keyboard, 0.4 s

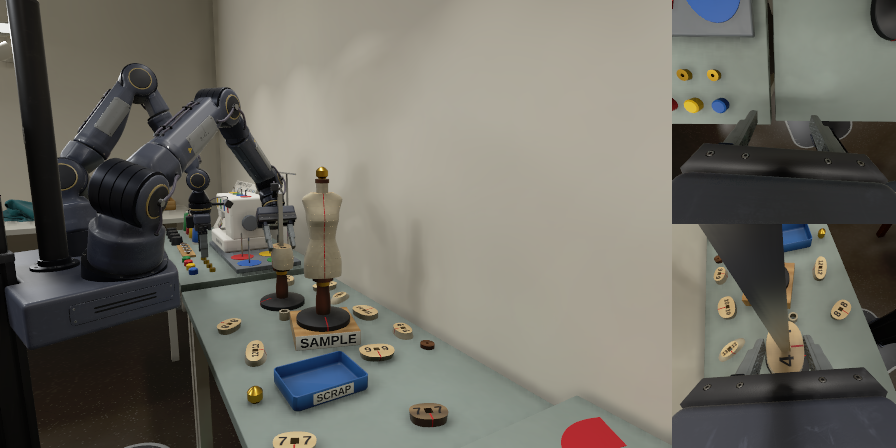R -156 255 1125, 24 76 -60, -93 1 -36, 55. L -420 298 1236, 1 100 0, 39 0 -92, 75. Base. Camera 429, 0 17 99, 100 0 0

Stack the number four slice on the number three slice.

R> d1 r2 z18
